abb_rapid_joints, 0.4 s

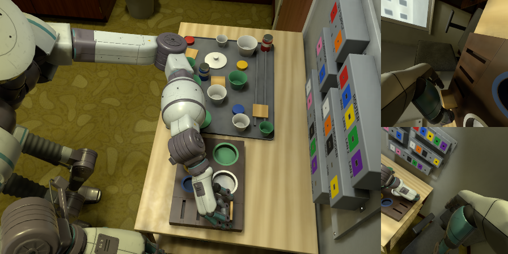R joints 44 104 19 127 -87 74 -138, 576 -395 321, 0 0 -100, 100 0 0, 119, tips 21 -14 152, 30 130 154, 6 130 155. L joints 108 22 -78 104 42 -53 -17, 798 -181 67, 71 0 -71, -1 100 -1, 45, tips 22 -13 154, 21 -103 155, 8 -54 91. Torso joints 281. Base. Camera 727 -524 1060, -7 54 -84, 99 12 -1
T_ROB_R: MoveAbsJ [43.8,103.6,18.6,126.8,-87.2,73.8,-138.0], vmax, fine, tool0;
T_ROB_R: g_MoveTo 119.0;
T_ROB_R: Set_thumb [21.3,-13.5,151.9];
T_ROB_R: Set_index [30.0,129.6,153.6];
T_ROB_R: Set_middle [5.7,130.2,154.5];
T_ROB_L: MoveAbsJ [108.5,21.9,-77.6,103.7,41.5,-52.8,-17.0], vmax, fine, tool0;
T_ROB_L: g_MoveTo 45.1;
T_ROB_L: Set_thumb [21.7,-13.0,153.5];
T_ROB_L: Set_index [21.1,-103.0,154.8];
T_ROB_L: Set_middle [8.5,-54.1,90.7];
Set_torso [281.3];
Set_base [0.0,0.0,0.0];

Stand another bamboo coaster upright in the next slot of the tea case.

T_ROB_R: MoveAbsJ [43.6,103.8,18.7,126.8,-87.1,73.7,-137.9], vmax, fine, tool0;
T_ROB_L: MoveAbsJ [111.0,23.5,-72.6,104.6,47.7,-56.3,-11.0], vmax, fine, tool0;
T_ROB_L: g_MoveTo 44.8;
T_ROB_L: Set_thumb [21.6,-13.3,153.5];
T_ROB_L: Set_index [21.1,-102.7,154.8];
T_ROB_L: Set_middle [8.5,-54.7,92.0];
Set_base [0.0,0.2,0.0];
